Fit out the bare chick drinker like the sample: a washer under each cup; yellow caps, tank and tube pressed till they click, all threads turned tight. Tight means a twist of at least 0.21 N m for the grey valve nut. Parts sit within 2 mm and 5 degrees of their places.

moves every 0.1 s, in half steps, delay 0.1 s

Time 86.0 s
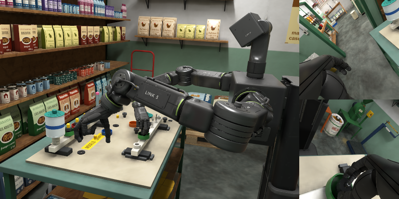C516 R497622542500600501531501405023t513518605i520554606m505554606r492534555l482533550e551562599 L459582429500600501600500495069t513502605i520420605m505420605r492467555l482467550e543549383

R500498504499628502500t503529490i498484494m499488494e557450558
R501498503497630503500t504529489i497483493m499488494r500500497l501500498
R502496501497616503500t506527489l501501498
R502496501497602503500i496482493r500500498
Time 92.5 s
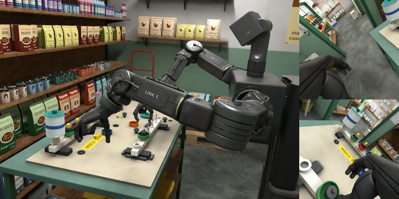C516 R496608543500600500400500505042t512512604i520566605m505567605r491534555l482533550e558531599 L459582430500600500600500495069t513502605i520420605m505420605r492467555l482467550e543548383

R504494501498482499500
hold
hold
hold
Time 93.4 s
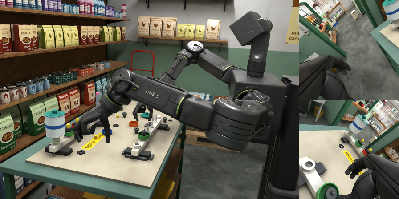C516 R494607540500600499400500496042t512512604i520566605m505567605r491534555l482533550e554531595 L459581426499600500600501496069t513502605i520420605m505420605r492467555l482467550e541548378

B524549522
B524550523
B522544520
B516533515
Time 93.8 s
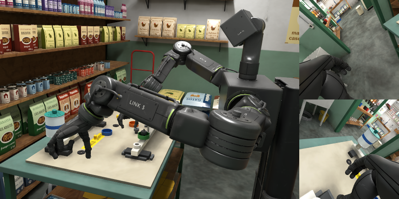C516 R475608514501600500401501490042t512512604i520566605m505567605r491534555l482533550e534531574 L447583398500600501600500502069t513502605i520420605m505420605r492467555l482467550e535548357

B509518509
hold
hold
hold
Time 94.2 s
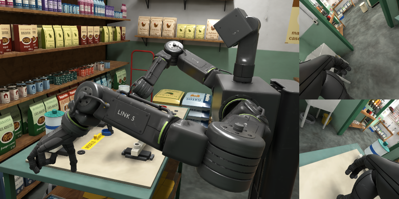C516 R471607506500600500401500488042t512512604i520566605m505567605r491534555l482533550e530531570 L445582390500600501600500504069t513502605i520420605m505420605r492467555l482467550e533548352

hold
hold
hold
hold
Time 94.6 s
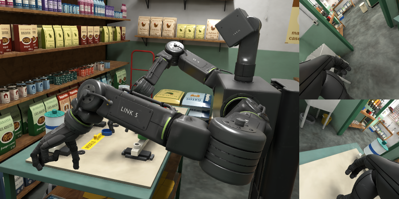C516 R471607506501600500401500488042t512512604i520566605m505567605r491534555l482533550e529531569 L445582390500600501600500504069t513502605i520420605m505420605r492467555l482467550e533548352

hold
hold
hold
hold
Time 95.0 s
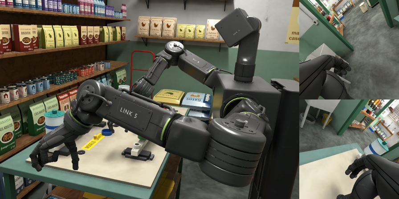C516 R471607507500600499401500488042t512512604i520566605m505567605r491534555l482533550e529531569 L445582390500600500600500504069t513502605i520420605m505420605r492467555l482467550e533548352

R492504514t500503500i500497500m500497500
R483510532t500505500i500495500m500495500e505524521
R467520558m500495500e509542533
R454530579t501506500l501500499
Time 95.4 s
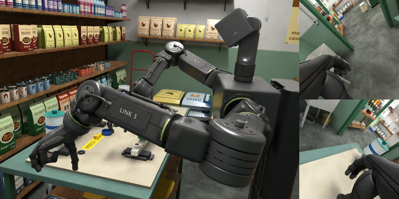C516 R469608509501600500401501488035t512515604i520563605m505563605r491534555l482533550e530534572 L445582390500600501600500504069t513502605i520420605m505420605r492467555l482467550e533548352

R444536596t500500501l501500500e515556540
R436540604t500506499i500496499m500497499e513558537
R434540610t500499500i500499500m501500500
R431542613501500503500i500501500m500501500
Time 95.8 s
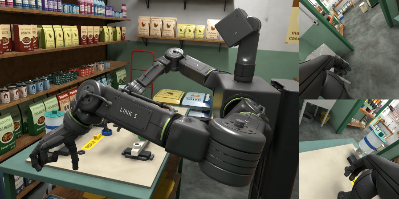C516 R460614524501600499401501488028t513520604i520560605m505560605r491534555l482533550e532542578 L445582390500600500600500504069t513502605i520420605m505420605r492467555l482467550e533548352

R433542613e501554515
R433542613e496556509
R433542613
R431542611
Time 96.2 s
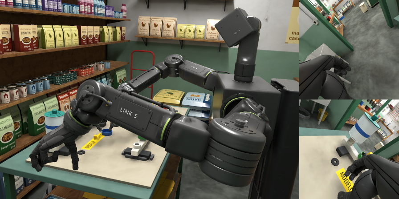C516 R448621541501600500401501487032t513517604i520561605m505562605r491534555l482533550e532550580 L445582390500600500600500504069t513502605i520420605m505420605r492467555l482467550e533548352

R434540605
R439536597501500503500
R449530581
R463522563
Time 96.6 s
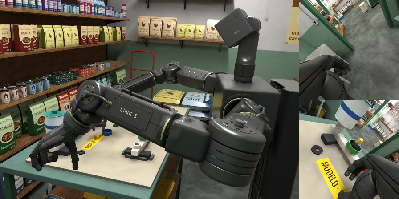C516 R438628558501600500401501487032t513517604i520562605m505562605r491534555l482533550e529559578 L445582390500600500600500504069t513502605i520420605m505420605r492467555l482467550e533549352

R479512539
R491506518
hold
hold
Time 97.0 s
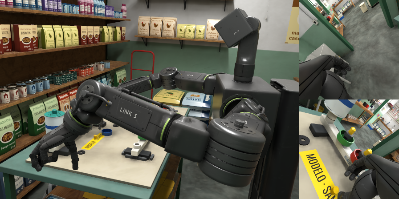C516 R434630565500600500401500487032t513517604i520562605m505562605r491534555l482533550e528563576 L445582390500600500600500504069t513502605i520420605m505420605r492467555l482467550e534549352

hold
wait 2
R503496499
hold
R503496499
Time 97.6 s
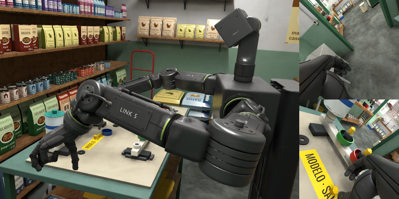C516 R434630565500600500401500487032t513517604i520562605m505562605r491534555l482533550e527563576 L445582390500600500600500504069t513502605i520420605m505420605r492467555l482467550e533549352

hold
R503498499
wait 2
R504518501
R506536502
R506552502
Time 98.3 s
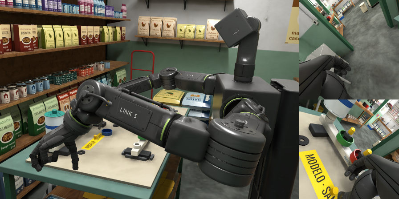C516 R434631565500600500401500487032t513517604i520562605m505562605r491534555l482533550e527564576 L445582390500600500600500504069t513502605i520420605m505420605r492467555l482467550e533549352

R504552501
R504546501
R504534501500500500500e492518486
hold
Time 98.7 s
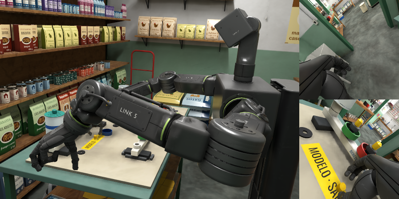C516 R434639565500600500401500487032t513517604i520562605m505562605r491534555l482533550e526569574 L445582390500600500600500504069t513502605i520420605m505420605r492467555l482467550e533548352

hold
hold
hold
R503498499t500502500i500498500m500498500
Rt500505500i500496500m500496500
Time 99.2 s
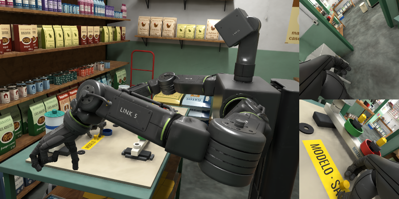C516 R434641565500600500401500487031t513517604i520561605m505561605r491534555l482533550e526569574 L445582390500600500600500504069t513502605i520420605m505420605r492467555l482467550e534548352

Rm500496500
R503498499500502500500t500504500i500496500m500496500
Rt500503500i500496500m500496500
Rt500503500i500496500m500496500
